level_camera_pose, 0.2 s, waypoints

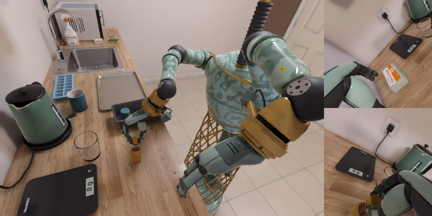R -70 422 339, 0 97 -25, -100 0 1, 14, tips 13 24 105, 18 50 106, 3 50 105. L 96 286 143, 0 100 0, 94 0 33, 81, tips 13 10 103, 18 -89 104, 3 -89 105. Camera 563, 3 64 77, 100 -5 0
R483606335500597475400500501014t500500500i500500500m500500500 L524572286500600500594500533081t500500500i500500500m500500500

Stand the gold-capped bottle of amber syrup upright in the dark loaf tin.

R483597340496597475401500515000t502514496i499489496m500496498 L524571286500600500594500533081
